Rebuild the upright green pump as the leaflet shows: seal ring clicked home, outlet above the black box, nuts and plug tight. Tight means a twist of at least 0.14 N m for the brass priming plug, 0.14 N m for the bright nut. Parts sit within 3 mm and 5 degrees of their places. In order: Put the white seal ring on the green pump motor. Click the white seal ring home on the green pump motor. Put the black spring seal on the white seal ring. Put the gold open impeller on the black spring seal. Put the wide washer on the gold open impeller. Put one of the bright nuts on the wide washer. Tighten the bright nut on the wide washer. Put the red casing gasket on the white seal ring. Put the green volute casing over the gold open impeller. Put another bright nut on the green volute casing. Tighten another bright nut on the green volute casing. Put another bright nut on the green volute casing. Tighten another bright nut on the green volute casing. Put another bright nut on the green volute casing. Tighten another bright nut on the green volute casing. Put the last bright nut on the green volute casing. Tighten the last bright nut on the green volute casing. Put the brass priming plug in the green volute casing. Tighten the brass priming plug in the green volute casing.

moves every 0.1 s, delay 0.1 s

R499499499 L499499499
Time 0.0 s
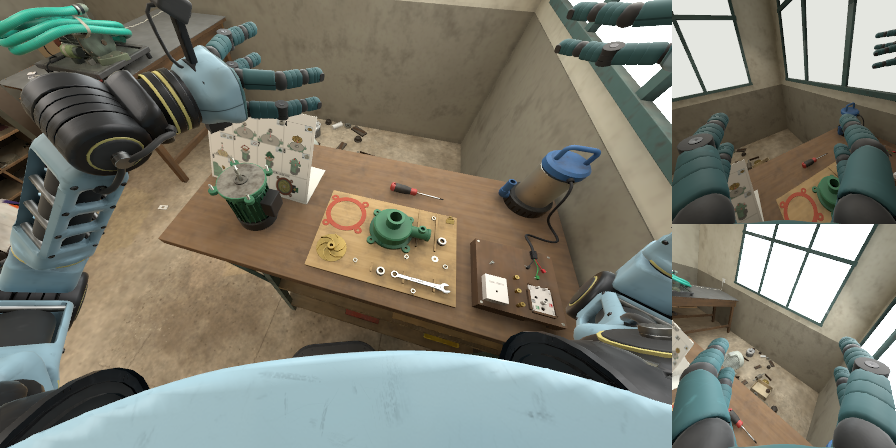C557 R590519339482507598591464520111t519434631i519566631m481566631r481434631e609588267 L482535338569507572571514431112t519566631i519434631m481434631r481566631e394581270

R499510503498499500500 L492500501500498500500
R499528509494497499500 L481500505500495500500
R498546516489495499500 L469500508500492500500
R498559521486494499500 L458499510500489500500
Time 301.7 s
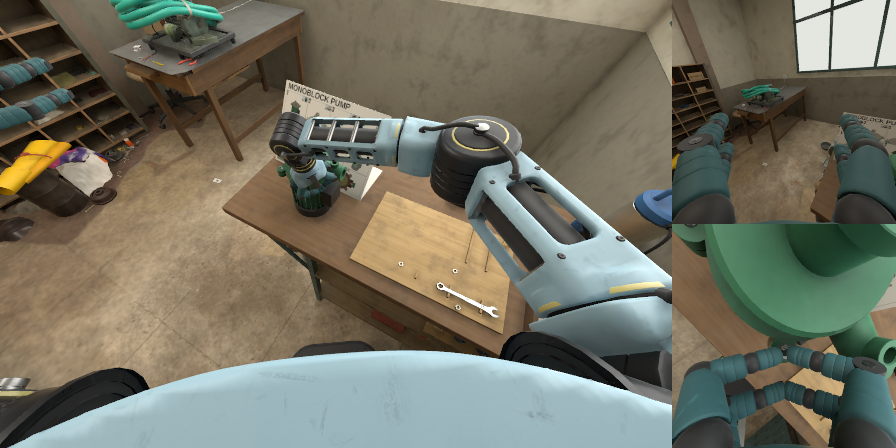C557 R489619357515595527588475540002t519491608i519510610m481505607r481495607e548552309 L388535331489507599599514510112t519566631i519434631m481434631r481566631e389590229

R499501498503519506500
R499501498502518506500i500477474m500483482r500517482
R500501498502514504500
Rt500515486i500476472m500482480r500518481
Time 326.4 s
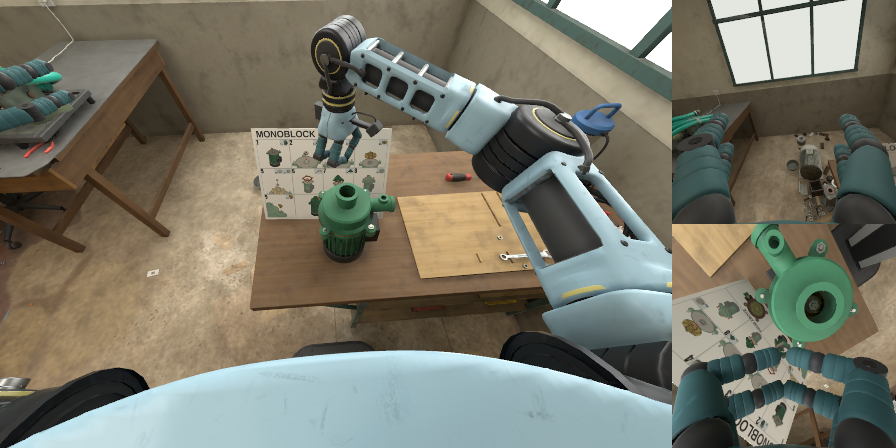C557 R499592353501600499448500414003t519490608i519510608m481506608r481494608e559549310 L388535331489507599599514510112t519566631i519434631m481434631r481566631e389591229

R471540497501494501500
R484541498501496501500
R494535499 L502499499
R499527499
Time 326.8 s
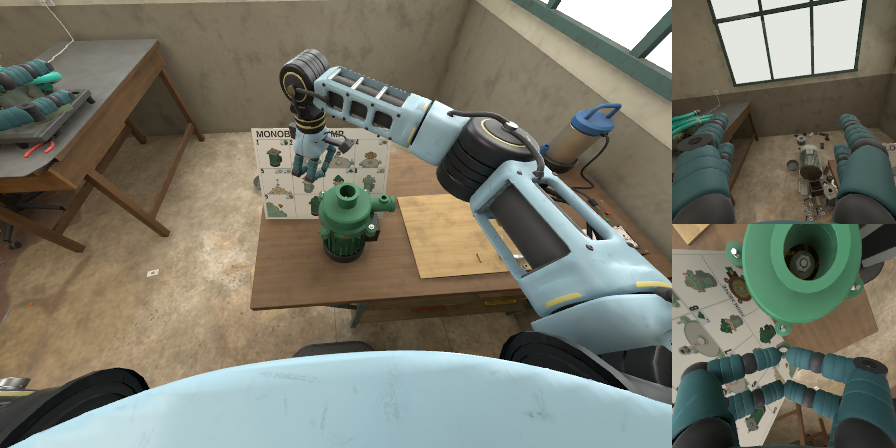C557 R489602352501600500454500411003t519490608i519510608m481506608r481494608e553553309 L388535331489507599599514510112t519566631i519434631m481434631r481566631e389591229

R501517499
hold
hold
hold
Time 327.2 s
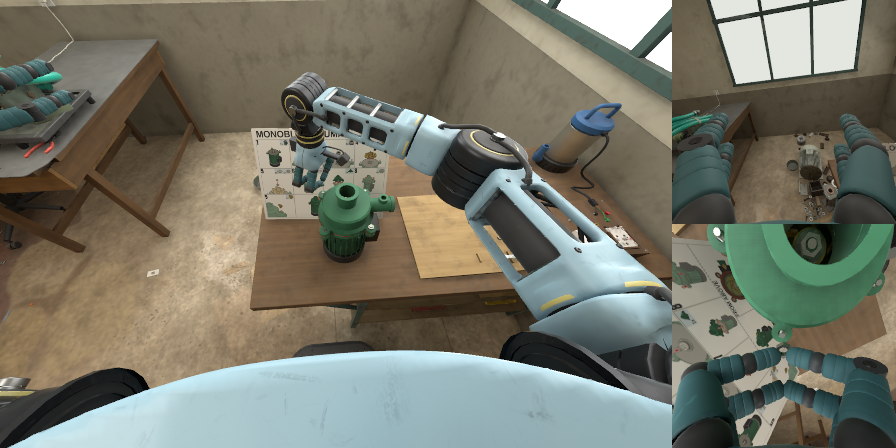C557 R489609352500600500455500411003t519490608i519510608m481506608r481494608e552556309 L388535331489507599599514510112t519566631i519434631m481434631r481566631e389591229

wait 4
R502499499
hold
hold
Rt500501500i500496497
hold
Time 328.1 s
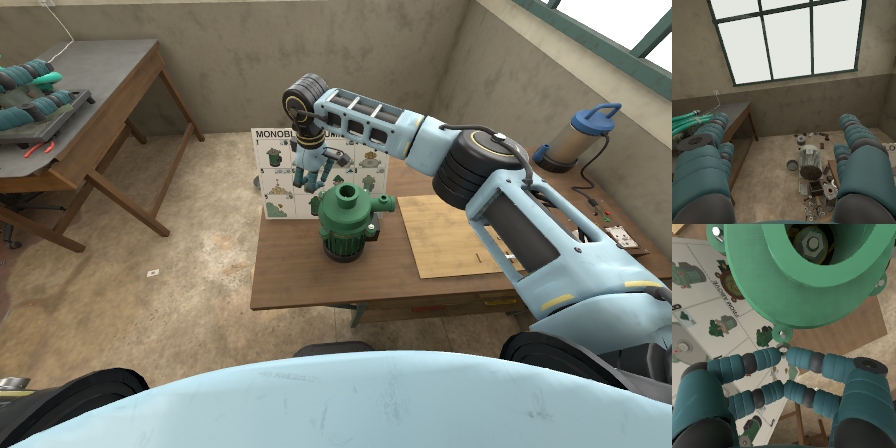C557 R489609352500600500455500411003t519490608i519510608m481506608r481494608e553556309 L388535331489507599599514510112t519566631i519434631m481434631r481566631e389591229

hold
hold
hold
hold
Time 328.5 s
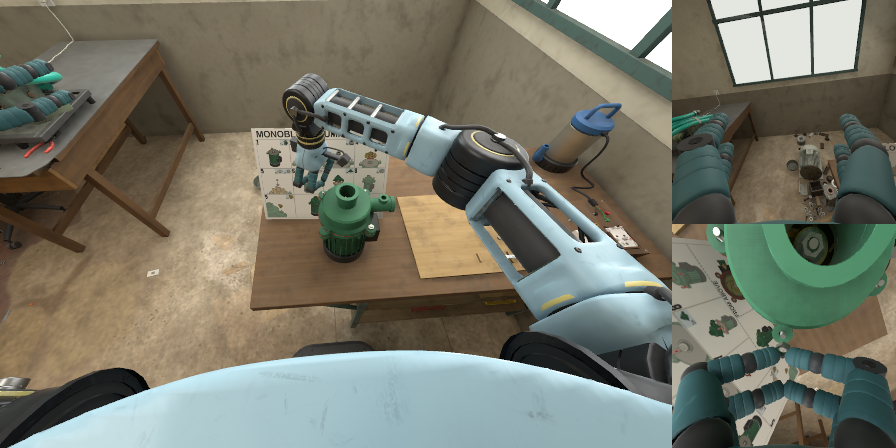C557 R489609352500600500455500411003t519489609i519509607m481506608r481494608e553556309 L388535331489507599599514510112t519566631i519434631m481434631r481566631e389591229

hold
hold
R502505498504499498500t500503498i500498499r500504498
R502510498507499496500
R502514498507499496500
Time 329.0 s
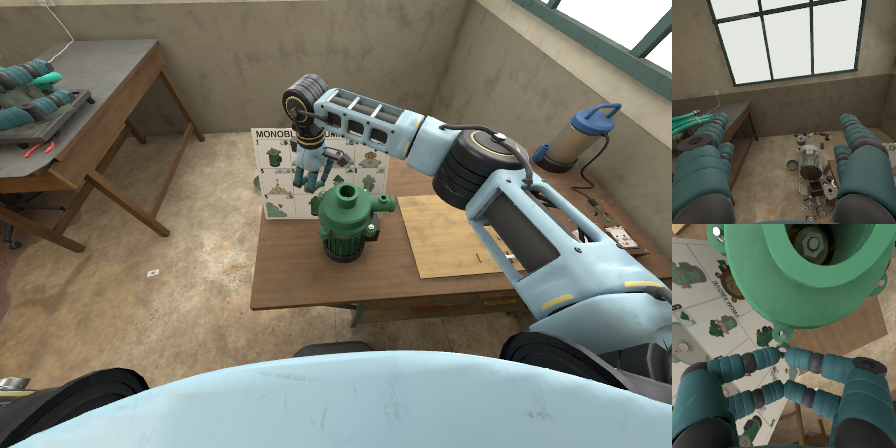C557 R489610352500600501455501411003t519489609i519509607m481506608r481494608e553556309 L388535331489507599599514510112t519566631i519434631m481434631r481566631e389591229

R501514498
R501512499503500499500
R501510499
R502508499
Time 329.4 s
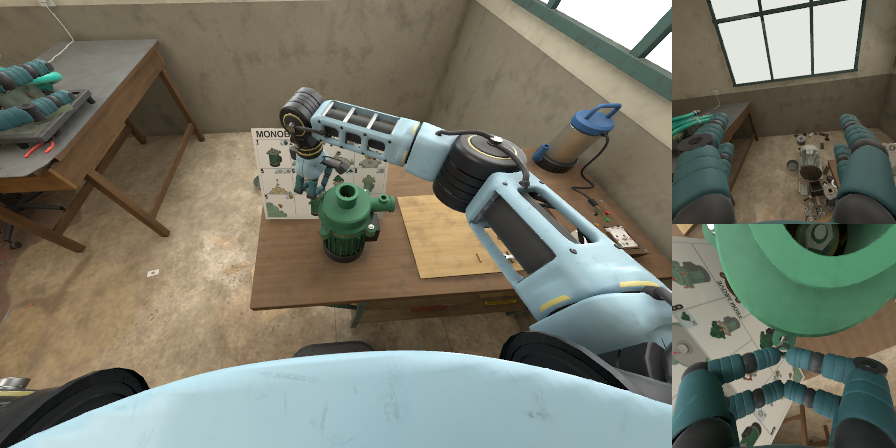C557 R489614352504600507456508411003t519490609i519509608m481506608r481494608e553558309 L388535331489507599599514510112t519566631i519434631m481434631r481566631e389591229

R502505499
R502503499
R501502499
R501502499
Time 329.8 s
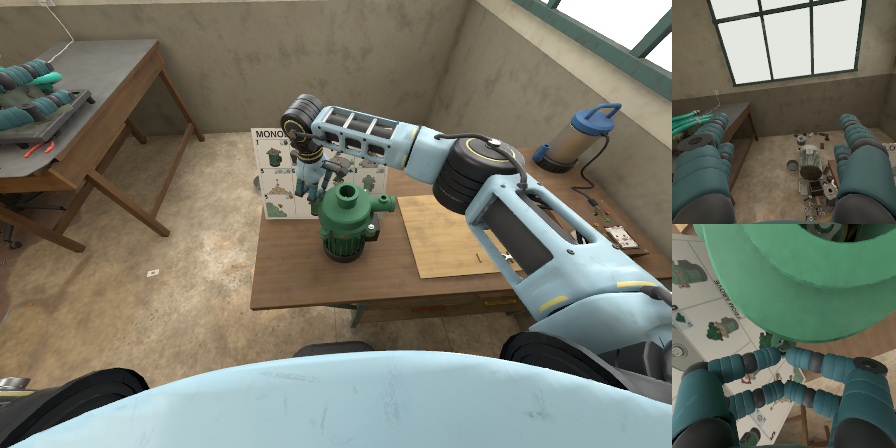C557 R489616352504600508456509411003t519490609i519509608m481506608r481494608e553559309 L388535331489507599599514510112t519566631i519434631m481434631r481566631e389591229

R501502499
R501502499
R501502499
R501502499
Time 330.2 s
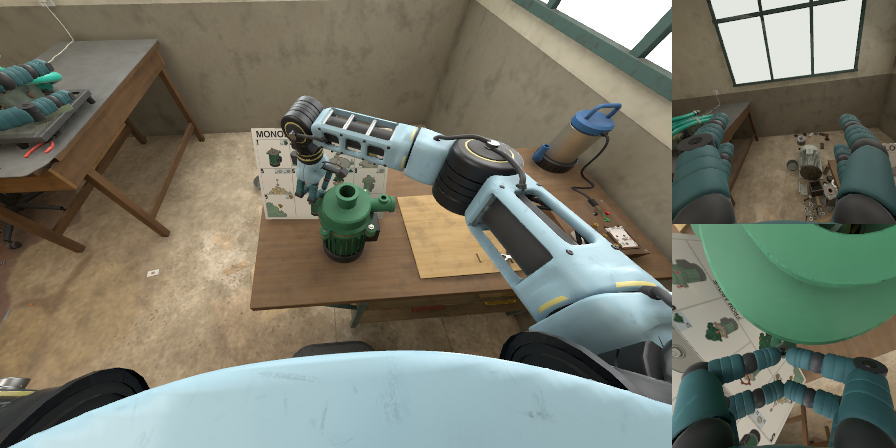C557 R489617352504600508456509411003t519490609i519509608m481506608r481494608e553559309 L388535331489507599599514510112t519566631i519434631m481434631r481566631e389591229

R501502498
hold
hold
R502501499499507500500i500496498m500496497r500505497
R503501500498515500500t500505497i500494497m500493496r500507496
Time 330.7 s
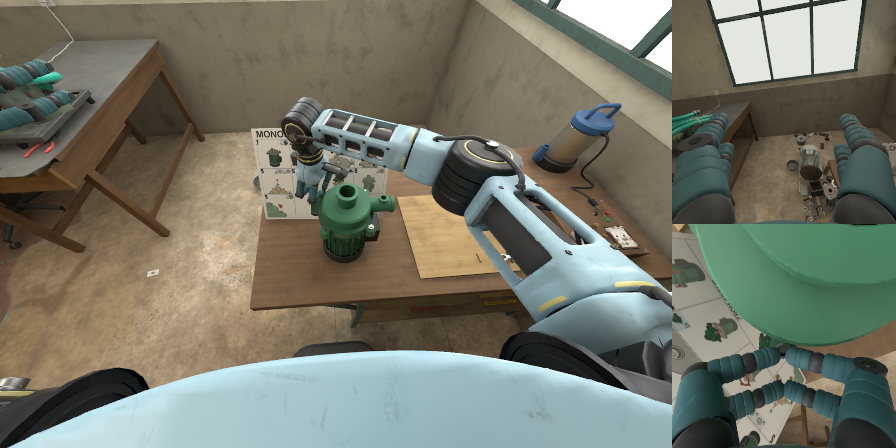C557 R489618352504600508456509411003t519490609i519509608m481506608r481494608e553559308 L388535331489507599599514510112t519566631i519434631m481434631r481566631e389591229

R504501501497522500500t500505496i500494496m500493495r500507495
R504501502496527500500
R505501502496529499500
R505501502496530499500
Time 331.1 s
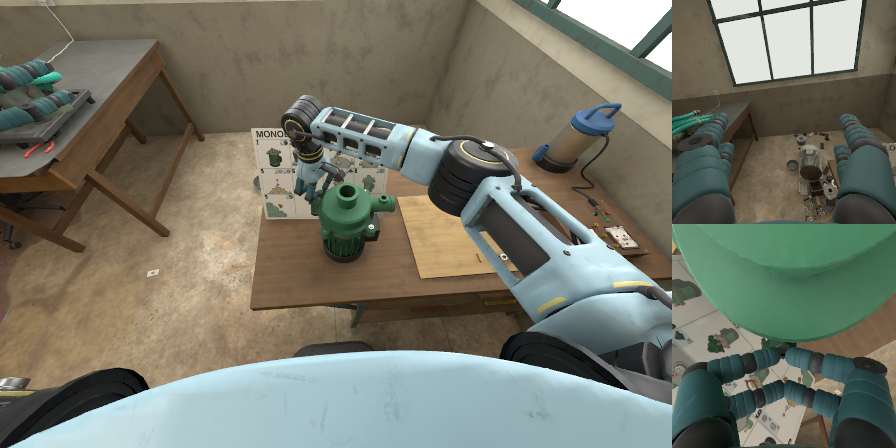C557 R490618353505600504440506421003t519490608i519509608m481506608r481495608e551560308 L388536331489507599599514510112t519566631i519434631m481434631r481566631e389591229

R505501502496530498500
R506500502497530498500
R505500501497528497500
R505500501498525497500
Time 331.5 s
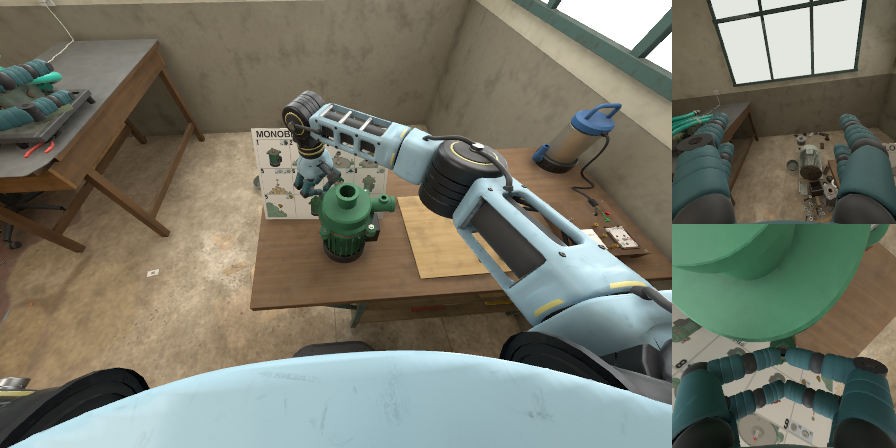C557 R491618354507600497417504444003t519490608i519509608m481506608r481495608e547559308 L388535331489507599599514510112t519566631i519434631m481434631r481566631e389591229

R504500501498521497500
R503500501499516498500t500504497i500495497m500495496r500505496
R503499500499511499500t500501499i500498499m500498499r500502499
R501499500499502500500t500499500i500501500m500501500r500499500
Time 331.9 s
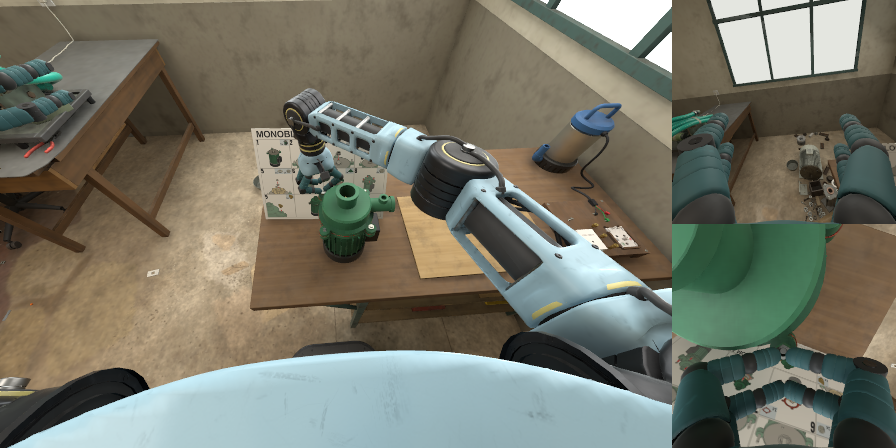C557 R492618355509599492406506467003t519490608i519509608m481506608r481494608e543559307 L388535331489507599599514510112t519566631i519434631m481434631r481566631e389591229

R498500498498482501500t500497500i500503500m500502500r500498500
R496500496497461503500
R494500493495446505500t500500501i500501501m500504500r500496500
R494499492495439505500i500500501m500504500r500496500
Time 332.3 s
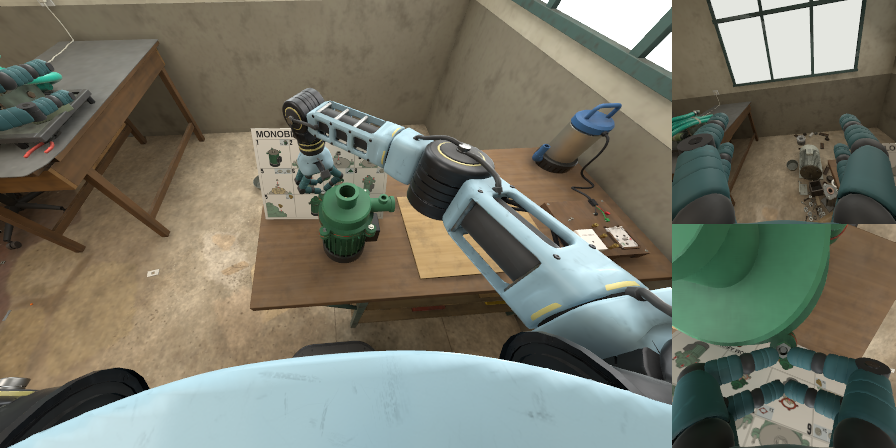C557 R491618354509599492415504448008t519487608i519512608m481508608r481492609e542559306 L388535331489507599599514510112t519566631i519434631m481434631r481566631e389591229

R495499491494436505500i500500501
R496499490495438505500
R498499492496454504500
Rt500499500
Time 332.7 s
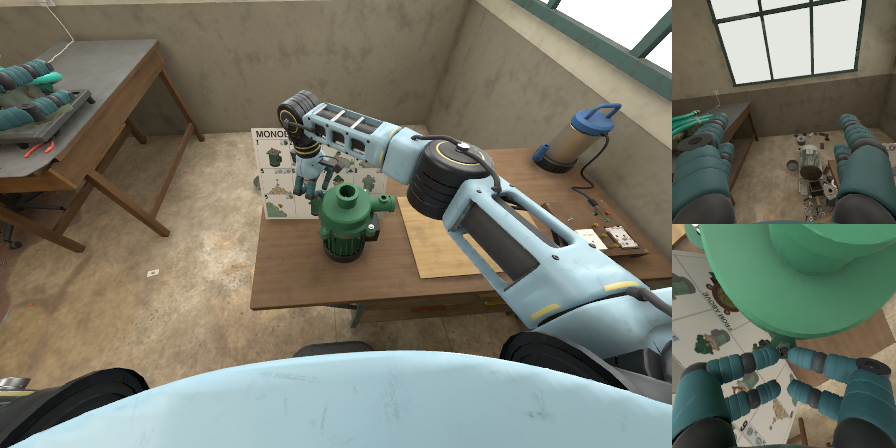C557 R489618352509599492466496406006t519489609i519512609m481511609r481489609e543559307 L388535331489507599599514510112t519566631i519434631m481434631r481566631e389591229

hold
hold
hold
hold
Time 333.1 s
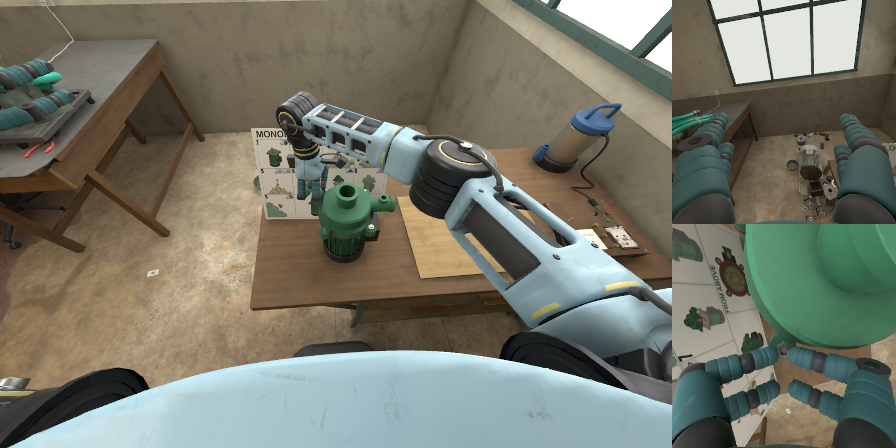C557 R489618351509599492480494402007t519488609i519512609m481512609r481489609e543559307 L388535331489507599599514510112t519566631i519434631m481434631r481566631e389591229

hold
Rt500505500i500495500m500495500r500505500
hold
Rt500505500i500499500
R501500499500503500500t500499500i500501500m500495501r500504501
R502501501502519499500t500507494i500489491m500492493r500508493
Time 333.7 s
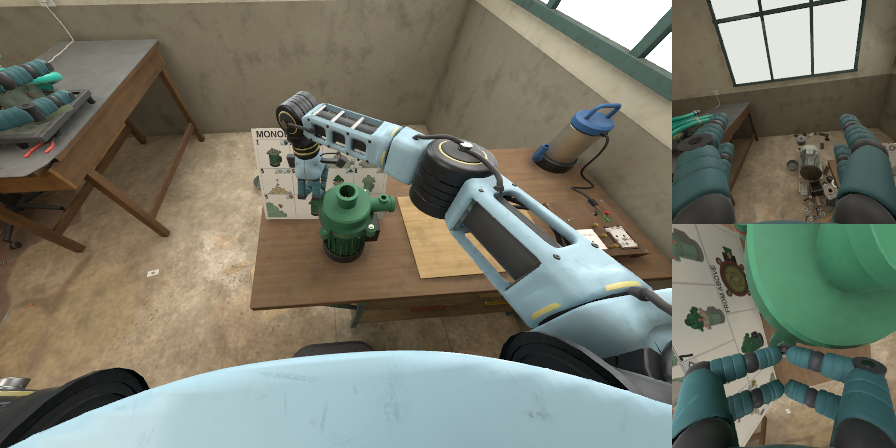C557 R489618351509599492480494402003t519491610i519510610m481507609r481493609e543558307 L388535331489507599599514510112t519566631i519434631m481434631r481566631e389591229

R504501504503539497500t500513488i500480482m500483483r500517483
R505500506505554496500t500517483i500475473m500479474r500522474
R507500507506562495500m500480477r500520477
R509500506506564495500m500481478
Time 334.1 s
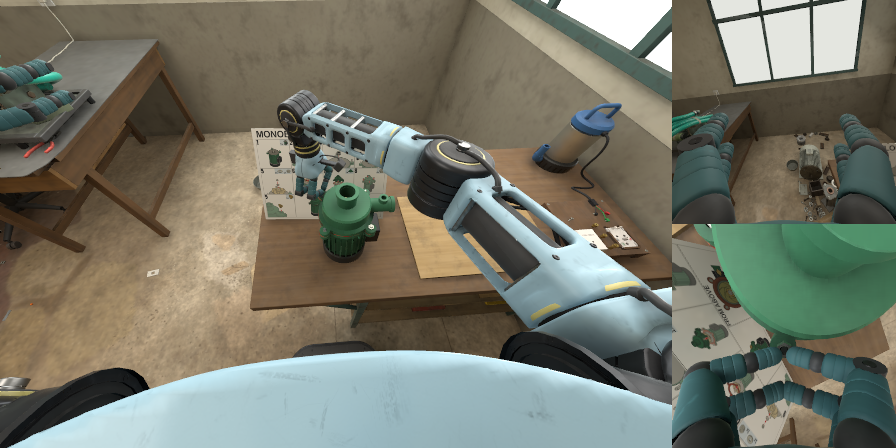C557 R489618353509599491451497413003t519491609i519510609m481505607r481495607e542558307 L388535331489507599599514510112t519566631i519434631m481434631r481566631e389591229

R510500504506562495500t500514488i500480482m500484485r500516485
R508500502504546496500t500505496i500492495m500494495r500506495
R505500500503523498500t500499500i500501500m500501500r500499500
R500500498500491500500t500497500i500504501m500503500r500497500
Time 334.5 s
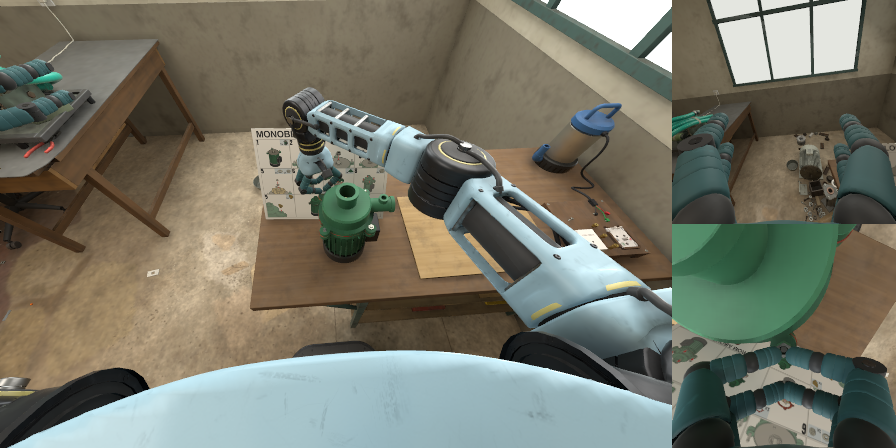C557 R492618355509599491407505465003t519490610i519509609m481505607r481495607e543559307 L388535331489507599599514510112t519566631i519434631m481434631r481566631e389591229

R496500496497465503500i500504500
R494500494495447504500
R494500492494439505500i500501500
R494499490494435506500t500500499i500499500m500503500r500497500
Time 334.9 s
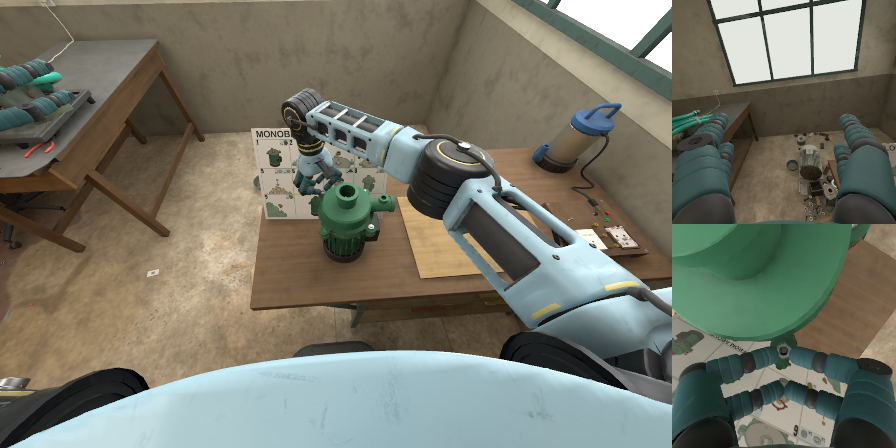C557 R491618354509599491419503442008t519488610i519513609m481508607r481492607e542558307 L388535331489507599599514510112t519566631i519434631m481434631r481566631e389591229

R496499490495438506500t500506499i500495500m500497502r500503502
R499499492496455504500
Rt500505500i500495500
R501500496499489501500t500502498i500495497m500497498r500503498
